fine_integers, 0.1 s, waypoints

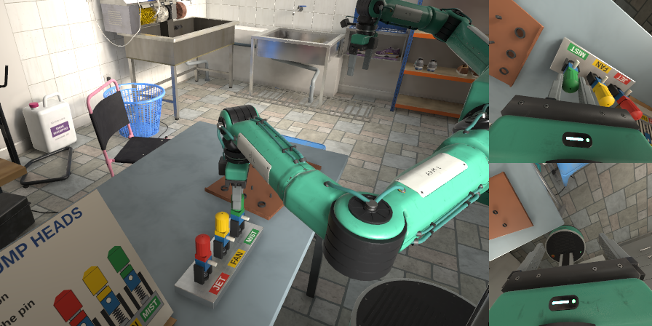R 549 -171 317, 0 0 -100, 0 -100 0, 110. L 497 518 127, 0 -1 -100, -58 82 -1, 30. Camera 30 1045 642, 56 -66 -50, -75 -66 3
54890,-17076,31713,31401,-13,-34,11000,49740,51812,12746,9531,-29916,205,3005

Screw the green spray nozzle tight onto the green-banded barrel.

54868,-17080,31725,31411,-12,-18,11000,49708,51818,12700,2423,-31349,180,2518
